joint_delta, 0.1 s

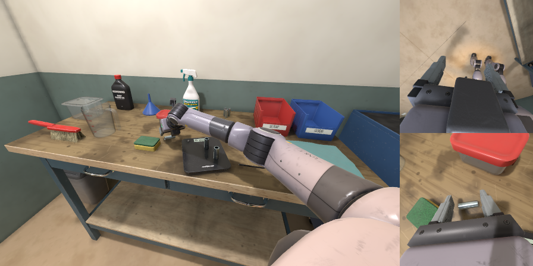R joints 78 24 -70 52 -135 54 39, 745 -263 943, 74 -5 -67, -9 -100 -2, 62. L joints 117 53 -102 80 -76 102 -153, 484 369 1061, 0 0 -100, 0 -100 0, 94. Torso joints 341. Camera 135 -48 1290, 74 -46 -49, -53 -85 0

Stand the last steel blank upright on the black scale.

R487498496498487489515500
